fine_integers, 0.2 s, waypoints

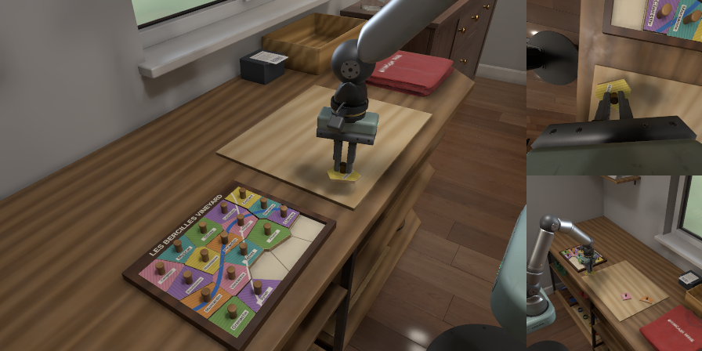R 468 99 74, 0 0 -100, 96 29 0, 13. Camera 175 722 555, 51 -62 -60, -79 -61 -4
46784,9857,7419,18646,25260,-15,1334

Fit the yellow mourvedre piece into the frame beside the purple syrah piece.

46661,14304,8017,18396,25452,-16,0
